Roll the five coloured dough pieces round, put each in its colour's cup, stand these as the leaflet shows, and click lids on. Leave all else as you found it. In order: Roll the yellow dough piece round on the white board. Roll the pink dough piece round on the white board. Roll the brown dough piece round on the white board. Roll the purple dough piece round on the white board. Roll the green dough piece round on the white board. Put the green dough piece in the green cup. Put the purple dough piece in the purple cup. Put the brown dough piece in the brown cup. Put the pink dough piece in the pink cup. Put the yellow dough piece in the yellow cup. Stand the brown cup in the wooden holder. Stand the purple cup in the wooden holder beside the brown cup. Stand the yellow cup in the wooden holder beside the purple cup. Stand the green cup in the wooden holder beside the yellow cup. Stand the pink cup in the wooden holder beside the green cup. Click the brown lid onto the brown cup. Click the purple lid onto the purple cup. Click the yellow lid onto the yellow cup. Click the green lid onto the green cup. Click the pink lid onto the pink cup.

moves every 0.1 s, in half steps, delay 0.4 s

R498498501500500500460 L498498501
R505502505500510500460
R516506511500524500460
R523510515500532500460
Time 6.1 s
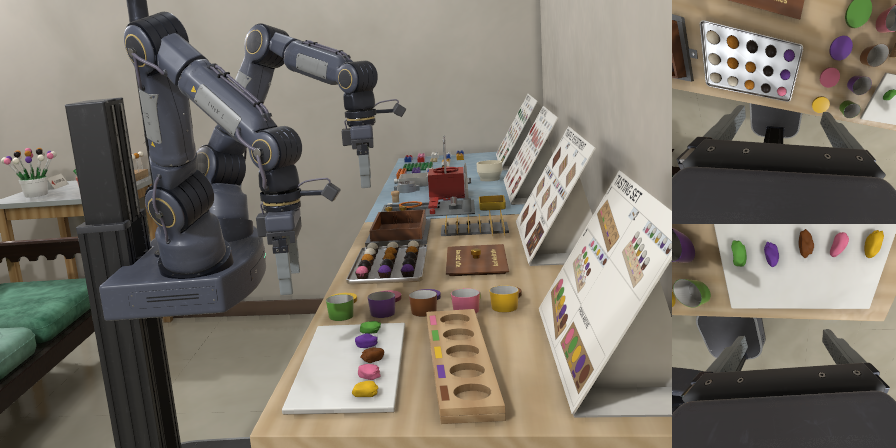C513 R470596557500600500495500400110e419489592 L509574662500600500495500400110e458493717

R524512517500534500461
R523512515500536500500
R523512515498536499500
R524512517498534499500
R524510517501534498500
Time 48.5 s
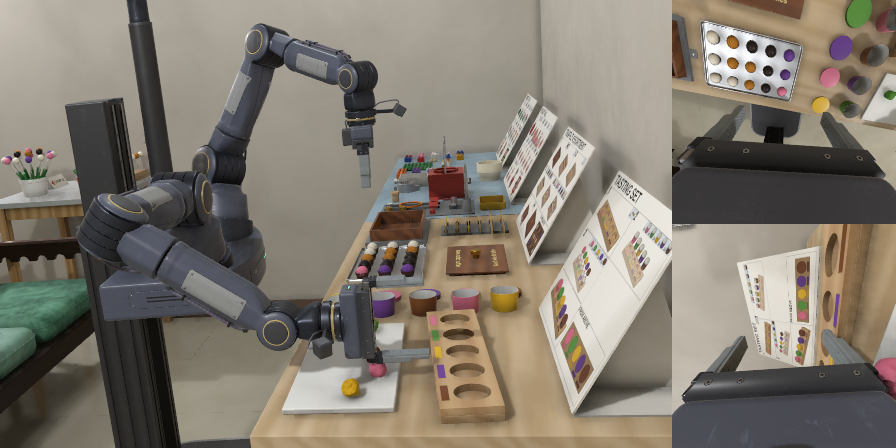C513 R526605523599500487500600500110e404561542 L509574661500600500495500400110e458493717

R421498516
R436498522
R468498525e469498508
R502498523
R541498517
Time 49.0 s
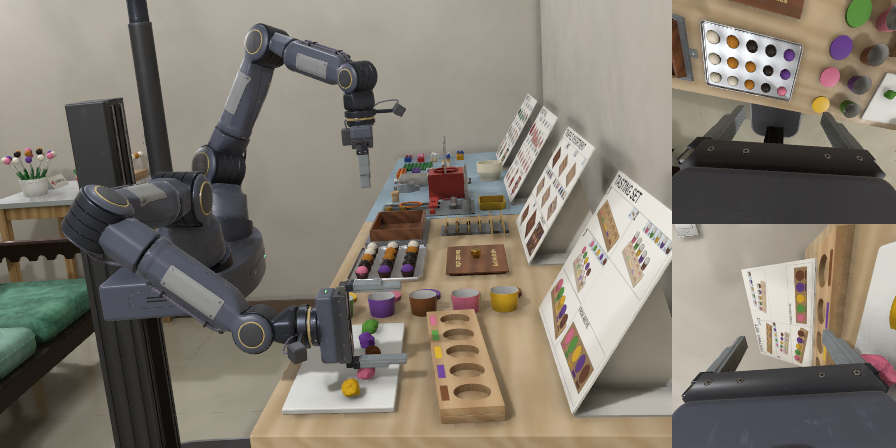C513 R511605522599500487500600500110e393556544 L509574662500600500495500400110e458493717

R570496509
R588498497
R585498486
R564496478
R533496476
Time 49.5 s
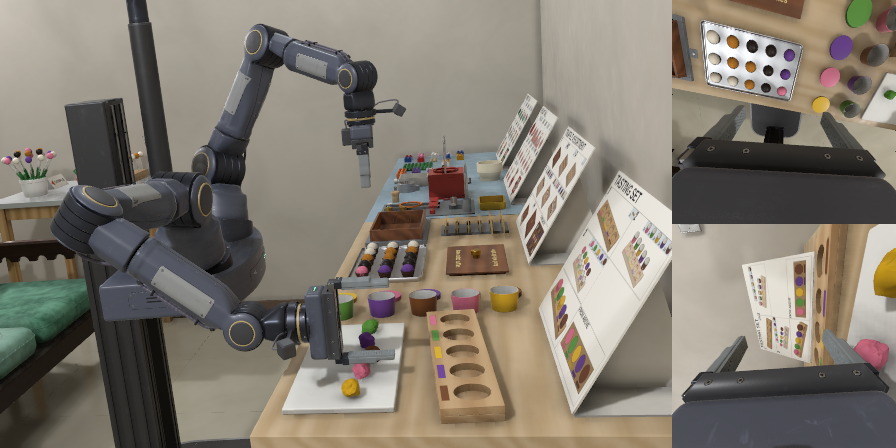C513 R515605527599500487500600500110e395559543 L509574662500600500495500400110e458493717

R493496481
R458498488
R426498497
R413498507
R416498519e434482513
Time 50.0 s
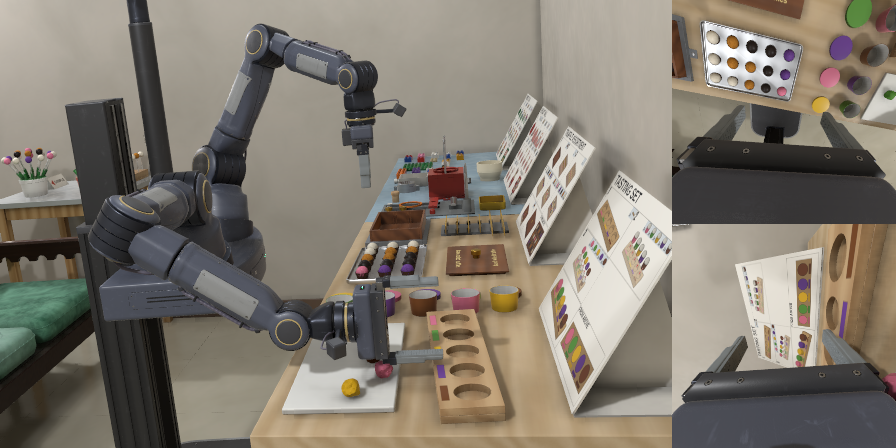C513 R528605521599500487500600500110e406561541 L509574661500600500495500400110e458493717

R435496526
R462498519
hold
hold
hold
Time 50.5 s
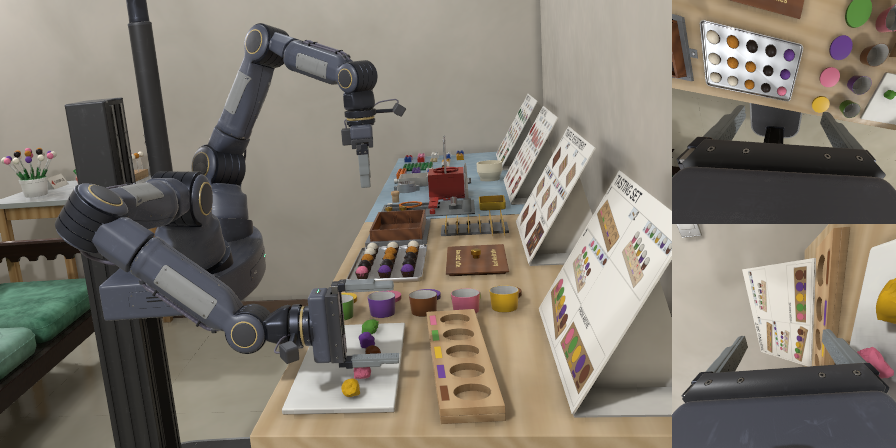C513 R509605524599500487500600500110e391556544 L509573662500600500495500400110e458493717

R498480501
R498462501
R493456504
R486464505
R489480503
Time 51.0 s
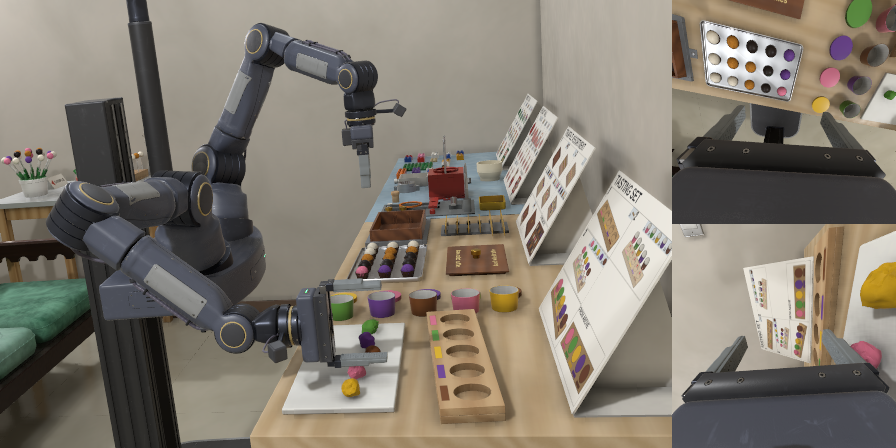C513 R507603524599500487500600500110e389554545 L509574661500600500495500400110e458493716

hold
hold
hold
hold
R526502534
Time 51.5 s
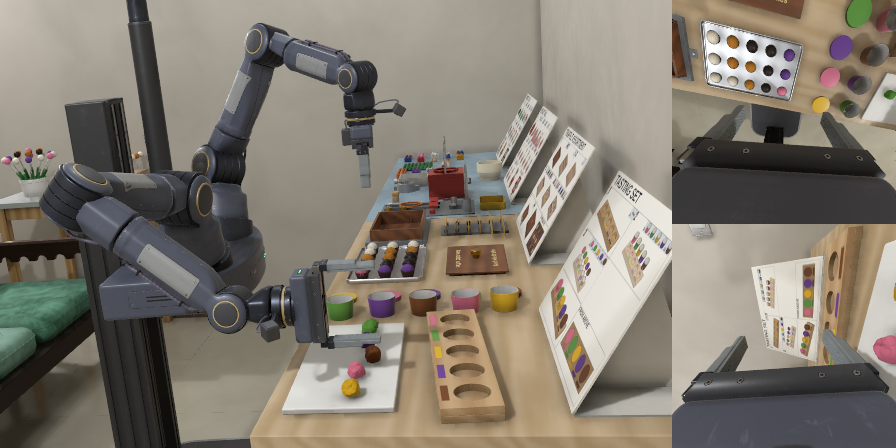C513 R506597525599500487500600500110e388548547 L509574661500600500495500400110e458493716

R554508567
R561522574
R548532561
R528532535
R515528514
R515518504
R526506503
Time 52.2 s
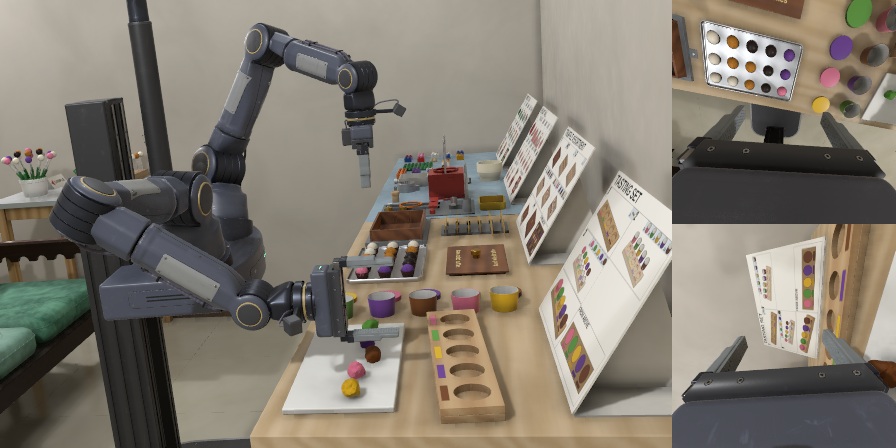C513 R516601536599500487500600500110e394557543 L509574662500600500495500400110e458493716

R546500500e539518494
R557498495e547524494
R539496488
R509496484
R468496487
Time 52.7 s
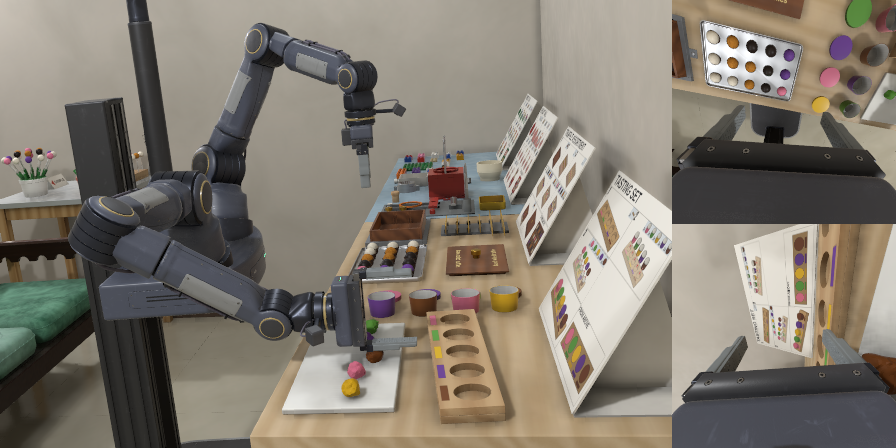C513 R523606539599500487500600500110e401563542 L509574662500600500495500400110e458493716

R435498495
R419496507
R419498517e434484513
R437498524
R466498526
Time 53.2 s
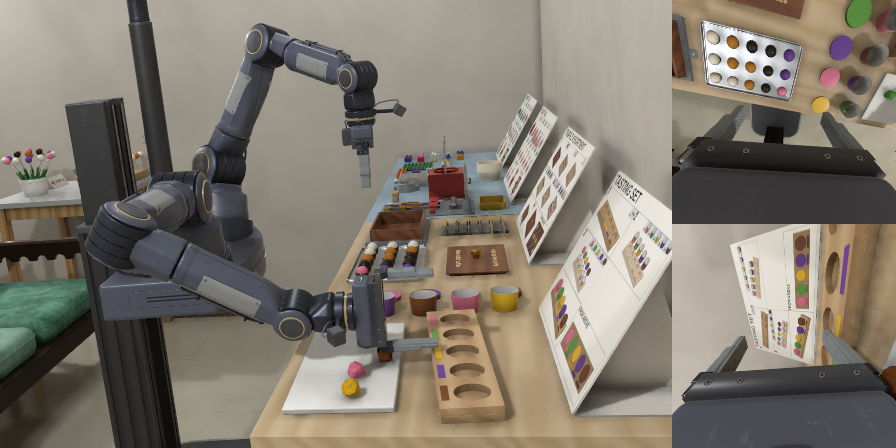C513 R526606536599500487500600500110e400562542 L509574661500600500495500400110e458493717

R506498524
R541498517
R569496506
R582496495e568528487
R576496486
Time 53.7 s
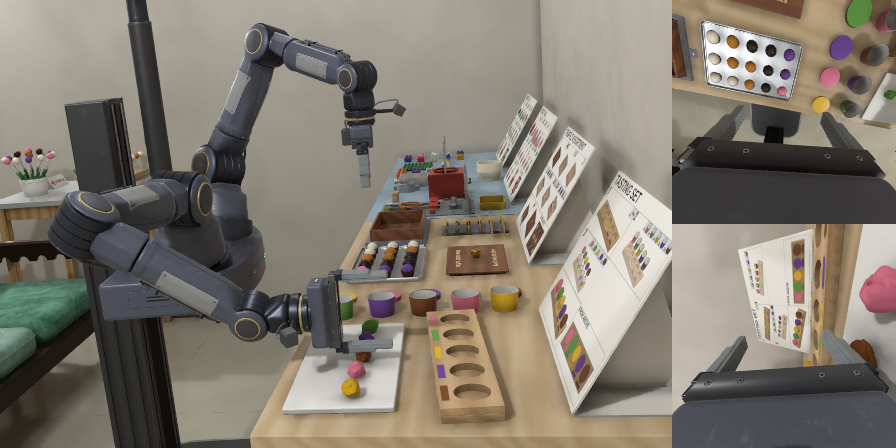C513 R510606541599500487500600500110e390560544 L509574662500600500495500400110e458493716

R560496479
R525496478
R487498480
R447498488
R421498499e433484509
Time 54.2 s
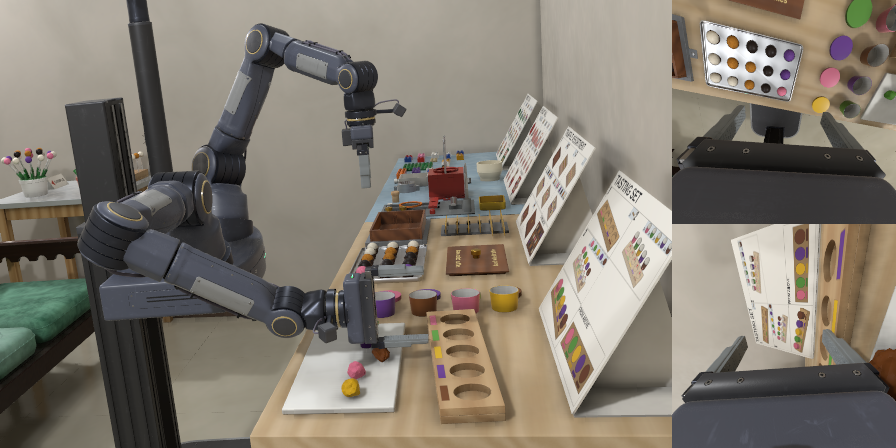C513 R529606540599500487500600500110e406565541 L509574661500600500495500400110e458493717

R408496512
R413496522
R439498527
R469498529
R510498523
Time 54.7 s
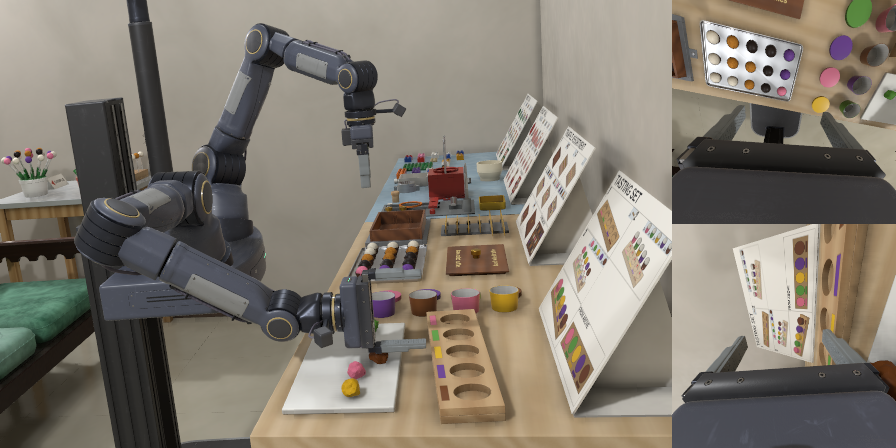C513 R519606536599500487500600500110e394561543 L509574661500600500495500400110e458493717

R544498514
R570498502e554528486
R581496493
R569496483
R547496480
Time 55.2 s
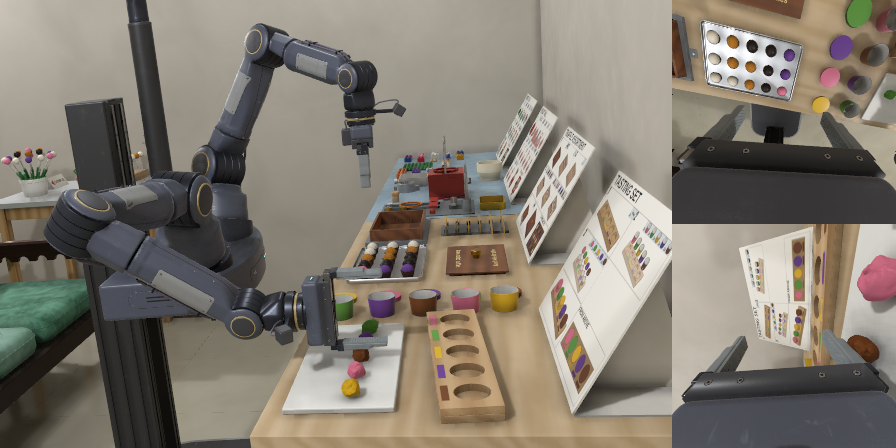C513 R511605542599500487500600500110e391560544 L509574662500600500495500400110e458493716

R510498478
R474498482
R438498491e450488507
R418498503e432486513
R413498514
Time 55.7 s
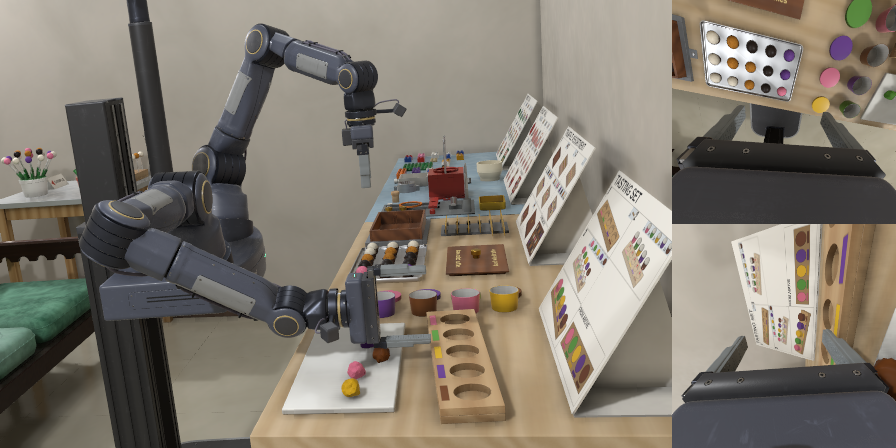C513 R528605539599500487500600500110e403564542 L509574661500600500495500400110e458493717

R423498523
R453496527
R487498525
R528498518
R559498512
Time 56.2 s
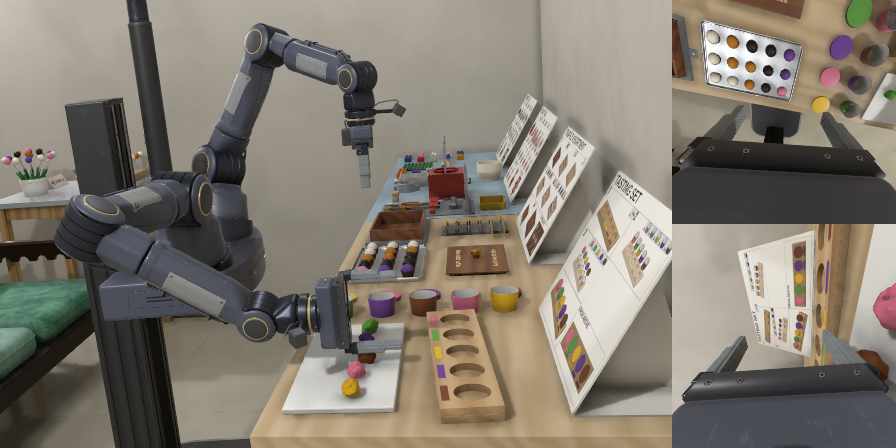C513 R510605538599500487500600500110e387558545 L509574662500600500495500400110e458493717

R581496499e565528482
R586496488e568532485
R574498481
R546498477
R506494479
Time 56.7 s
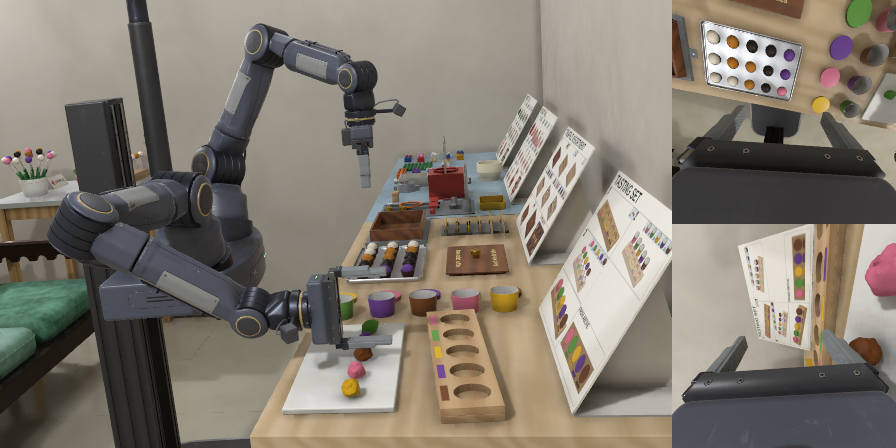C513 R515605543599500487500600500110e394562543 L509574662500600500495500400110e458493716

R469498485
R438498491
R420498503
R421498516e438482514
R437498524e444490514
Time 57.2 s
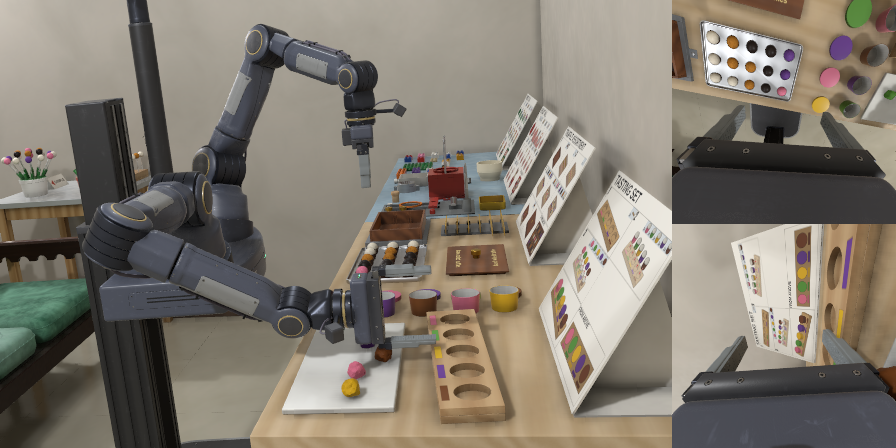C513 R527605537599500487500600500110e401564542 L509574661500600500495500400110e458493717

R470498527
R502498523
R541498515
R571498507
R586498496
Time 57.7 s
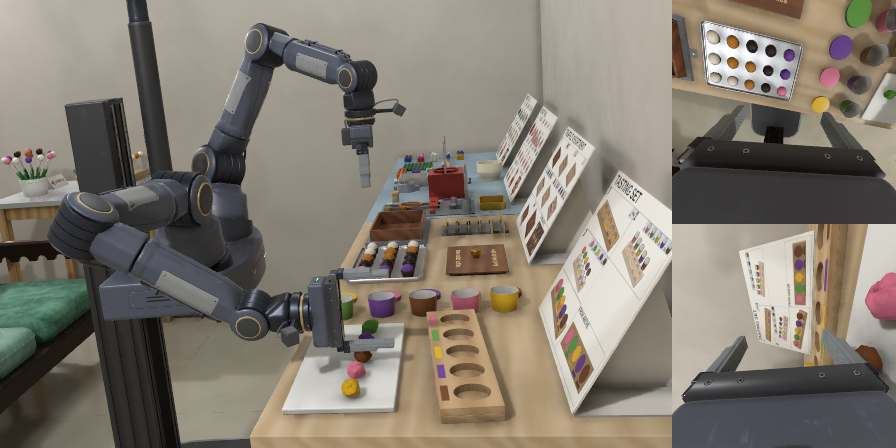C513 R509605540599500487500600500110e387560545 L509574662500600500495500400110e458493716

R584496488e572524488
R563496480e552522493
R533496476
R493496479
R456496486
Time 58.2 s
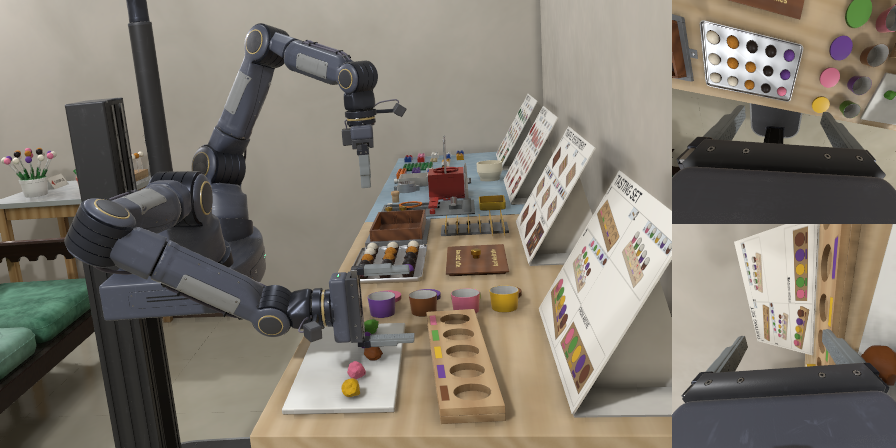C513 R525605541599500487500600500110e402564542 L509574661500600500495500400110e458493716

R426498497
R414498510e430482512
R418498519e434488515
R435496524
R464498517
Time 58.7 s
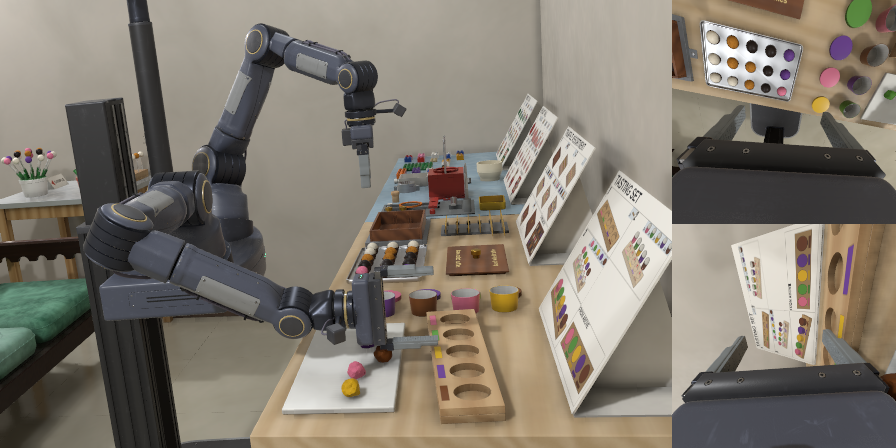C513 R523605536599500487500600500110e399563542 L509574661500600500495500400110e458493717

hold
R499498504
hold
R498494501
R498480501
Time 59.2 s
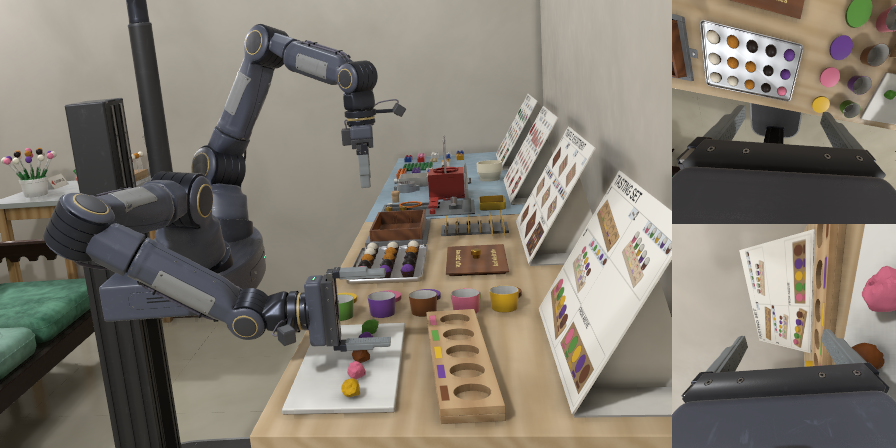C513 R510605540599500487500600500110e387560545 L509574662500600500495500400110e458493717

R497466503
R493460504
R487464503
R489478503
hold
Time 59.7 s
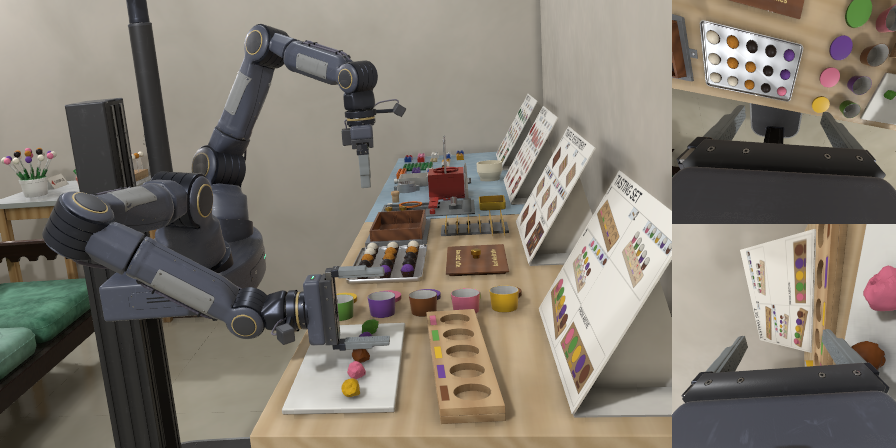C513 R510602540599500487500600500110e387557545 L509574661500600500495500400110e458493717

hold
hold
hold
R517502538
R536508572
R540522581e546538482
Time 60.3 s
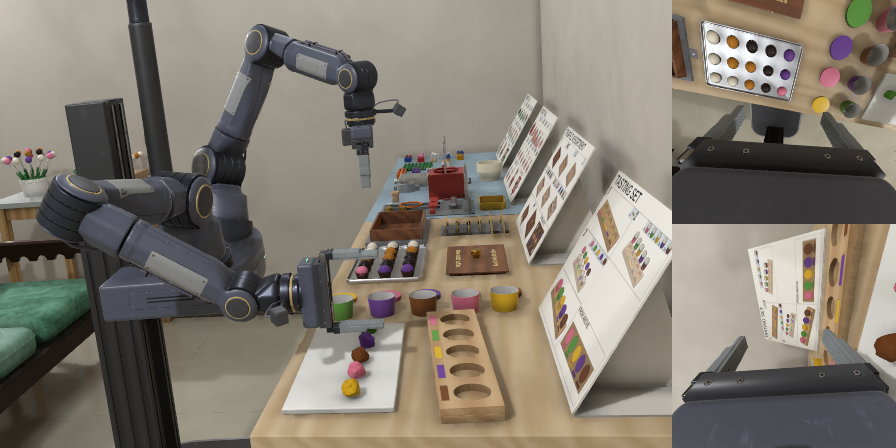C513 R508597540599500487500600500110e385552547 L509574661500600500495500400110e458493717

R532534567e548546484
R520534541e536540489
R512528516e518534495
R514516504
R524506502
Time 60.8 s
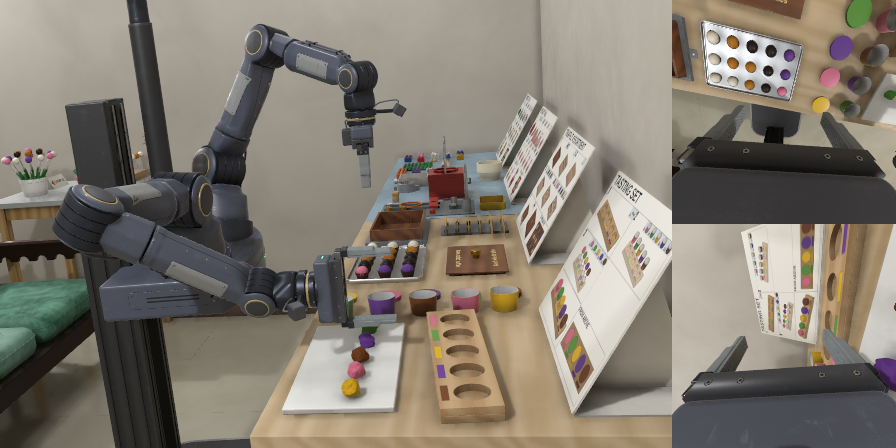C513 R515602555599500487500600500110e394559543 L509574662500600500495500400110e458493717

R546498500
R558498493
R542498489e535512495
R509498484
R466498487
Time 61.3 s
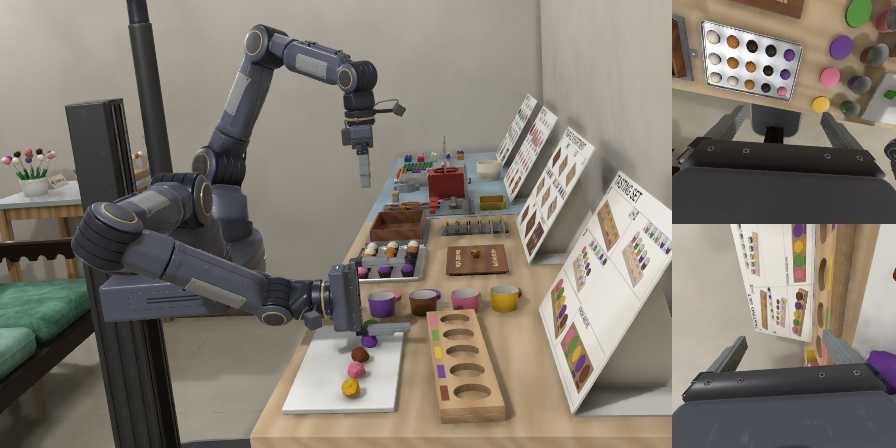C513 R523606556599500487500600500110e402565542 L509574662500600500495500400110e458493717

R437498495
R419496507e428488512
R416496519e424488514
R439496525
R466498526
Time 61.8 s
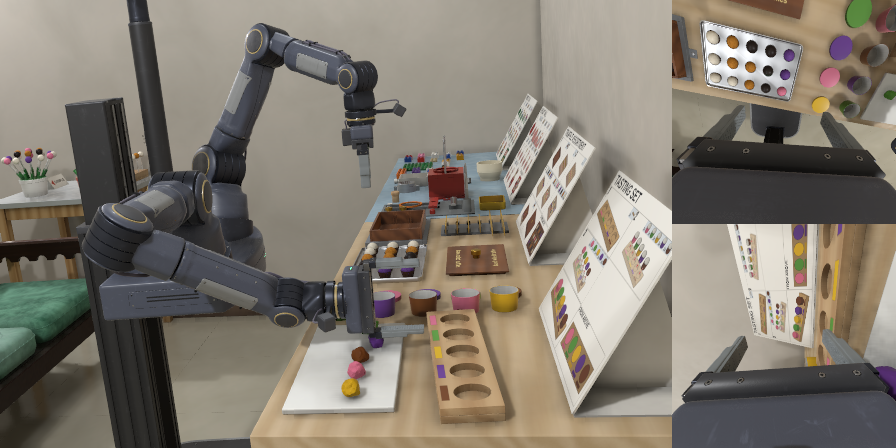C513 R522606553599500487500600500110e400564542 L509574661500600500495500400110e458493716

R504500524
R541498517
R569498506e564522486
R584496496e570524486
R576496486
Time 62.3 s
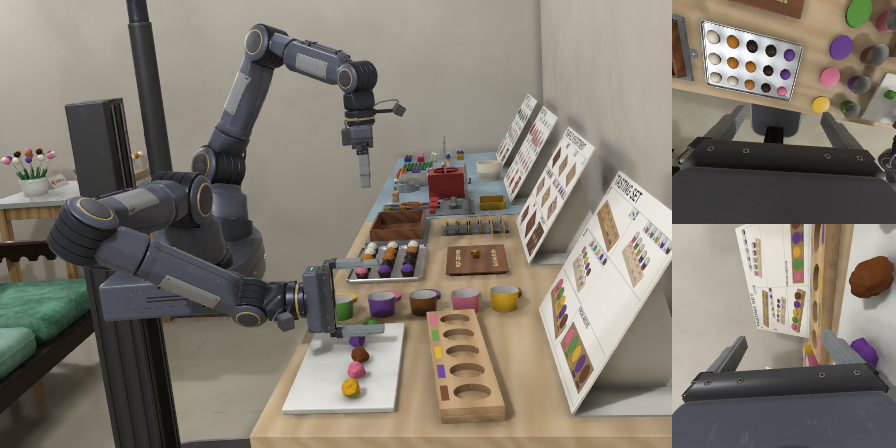C513 R509606558599500487500600500110e390562544 L509574662500600500495500400110e458493716

R558496478
R523498477
R486498482
R447496490e449492505
R421496499e429488510
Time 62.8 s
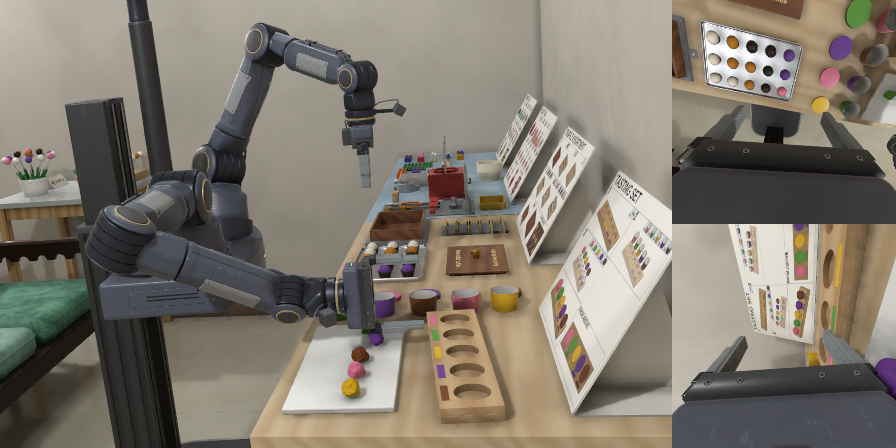C513 R529606556599500487500600500110e407566541 L509574661500600500495500400110e458493716

R408498510e417488515
R413498522e425486517
R437496526e453490514
R470498527e478500506
R511500522
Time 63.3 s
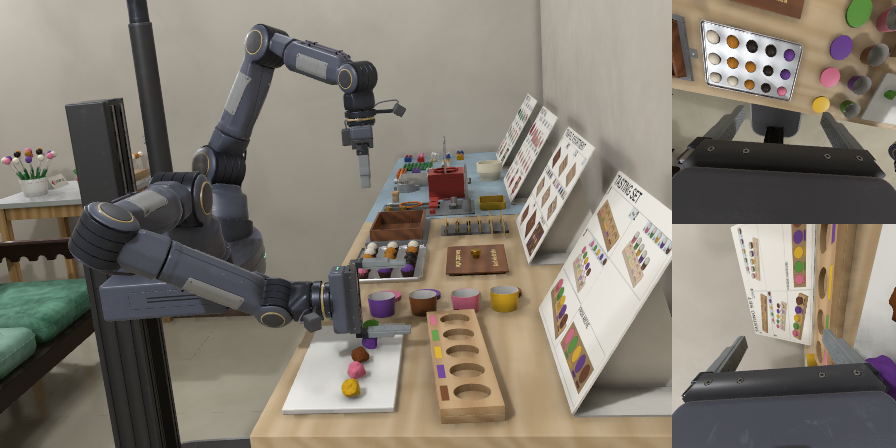C513 R515606554599500487500600500110e393563543 L509574662500600500495500400110e458493717

R544498514
R571496505
R579498492e574520487
R569498483e555520490
R545496479
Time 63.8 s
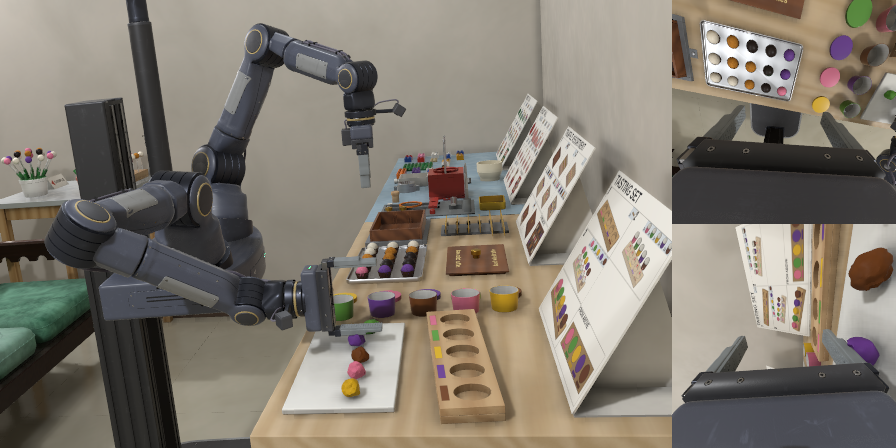C513 R511605559599500487500600500110e391563544 L509574662500600500495500400110e458493716

R510496480
R474498482
R440498492
R418498503e424490514
R413496514
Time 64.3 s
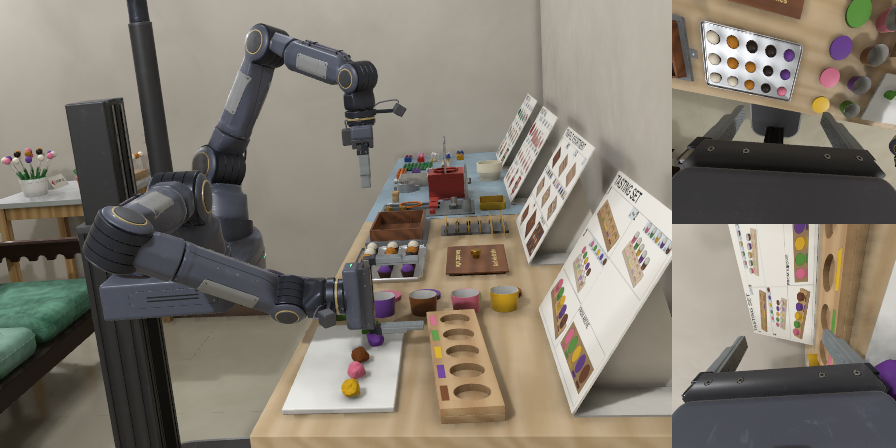C513 R526605555599500487500600500110e403566542 L509574661500600500495500400110e458493717

R423496523
R453498527
R487500525
R528498518e525518490
R561498510
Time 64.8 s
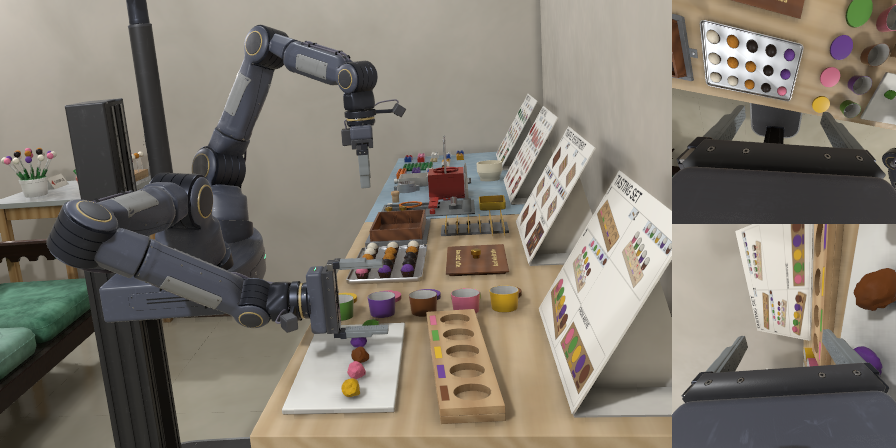C513 R506605556599500487500600500110e386561545 L509574662500600500495500400110e458494717

R581498499
R588498489e581520483
R569498481e559514489
R546496477e536508497
R508496477
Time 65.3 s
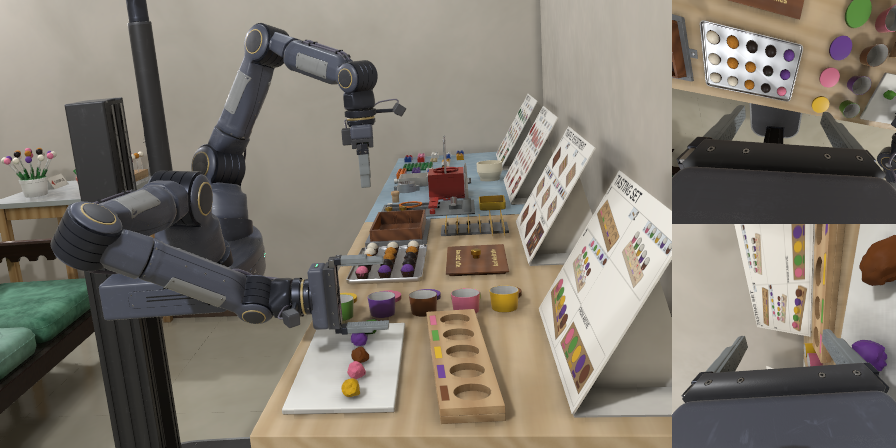C513 R516605559599500487500600500110e395564543 L509574661500600500495500400110e458493716

R472498482
R438498493
R420498505e430490514
R422498518e429492516
R437496524e448492515
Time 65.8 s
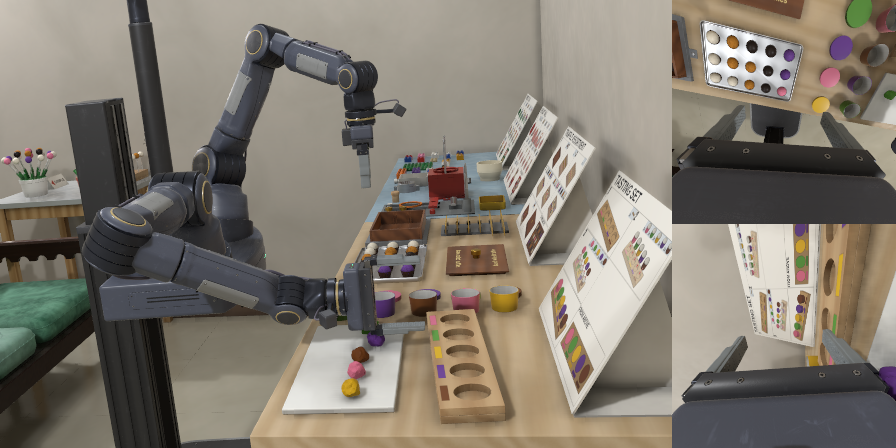C513 R524605553599500487500600500110e401566542 L509574661500600500495500400110e458493717

R466498526e475498508
R502498523e507508498
R541498515e545512487
R571496507e569518481
R586498494e581516483
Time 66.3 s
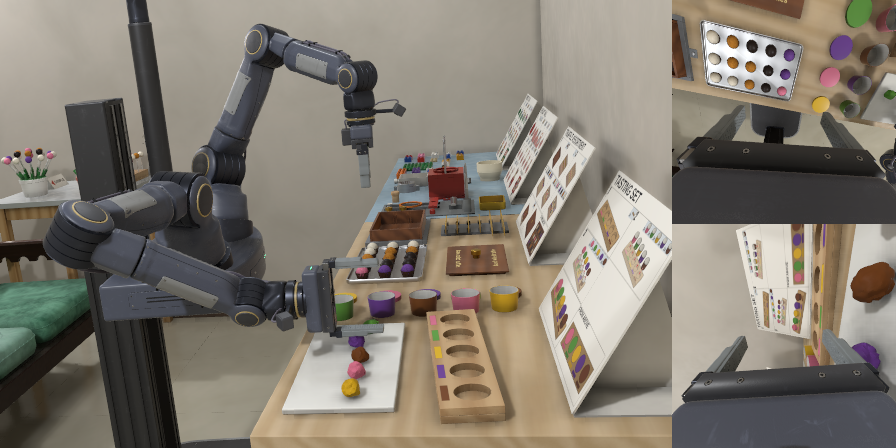C513 R507605557599500487500600500110e386563545 L509574662500600500495500400110e458493717

R585498486e578512488
R563496480e555508494
R533496476e525506499
R493496479e489500501
R456498488e455496504
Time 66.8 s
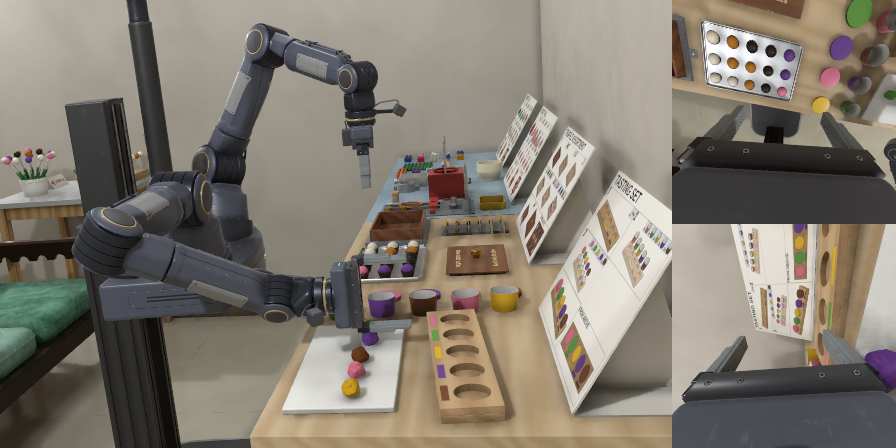C513 R525605557599500487500600500110e403567542 L509574662500600500495500400110e458493716

R428498499e433492509
R413498507e422488514
R418498519e431488517
R435496524e446488514
R464498519e471496509
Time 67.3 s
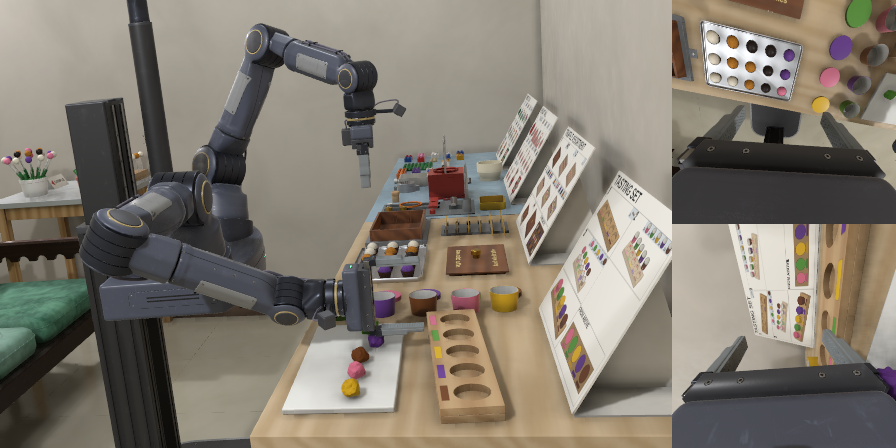C513 R521605553599500487500600500110e397566542 L509574661500600500495500400110e458493717

R488498507
hold
hold
R498480501
R497464503
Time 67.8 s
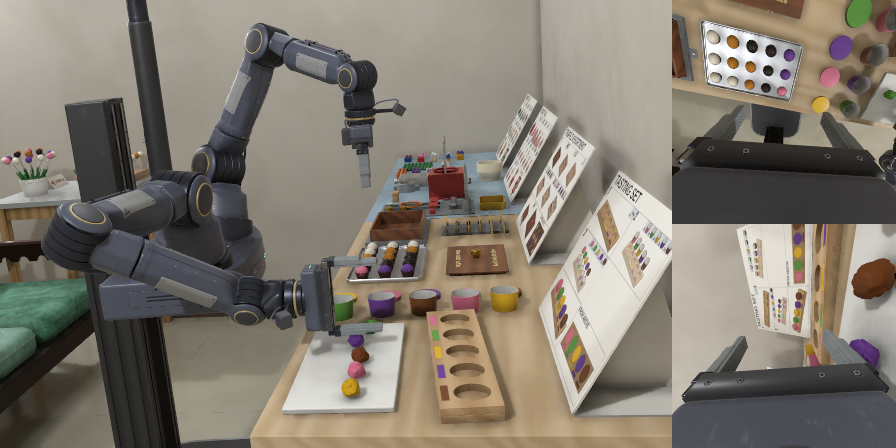C513 R508605557599500487500600500110e386564545 L509574662500600500495500400110e458493716

R491458504
R486464505e485470508
R491478504
hold
hold
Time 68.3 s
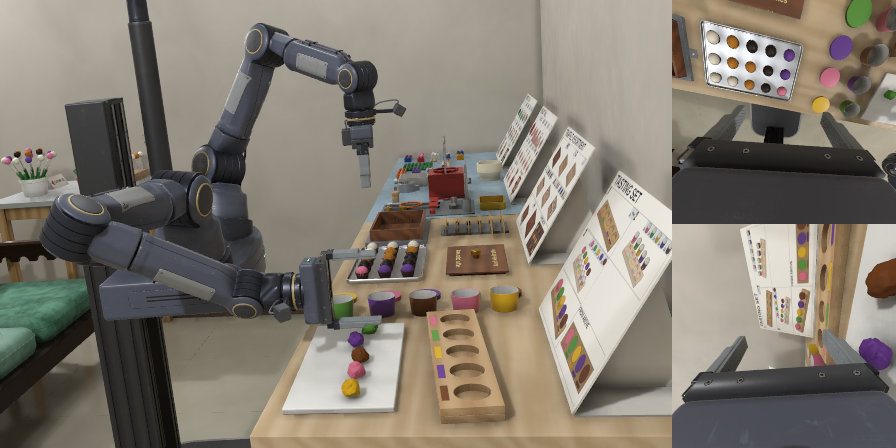C513 R507599557599500487500600500110e385558546 L509574662500600500495500400110e458493716

hold
R498498501
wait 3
R528502535
R556510567
R563522575e594544474
